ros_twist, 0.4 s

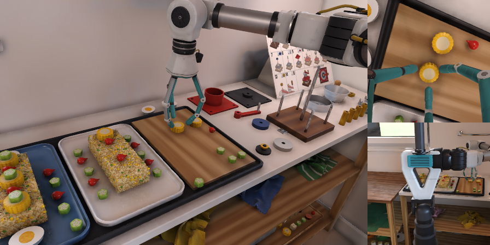R 625 -316 48, -1 0 -100, -97 26 0, 45, tips 0 -30 199, 24 14 199, -25 14 199. Camera 112 162 458, 61 -60 -51, -66 -75 9

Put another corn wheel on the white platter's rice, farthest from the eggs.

twist: {linear: {x: 0.002, y: 0.000, z: -0.019}, angular: {x: 0.00, y: 0.00, z: 0.00}}
gripper: {position: 0.049}
thumb: {thumb_x: 0.000, thumb_y: 0.004, thumb_z: 0.001}
index: {index_x: -0.001, index_y: 0.000, index_z: 0.001}
middle: {middle_x: 0.001, middle_y: 0.000, middle_z: 0.001}
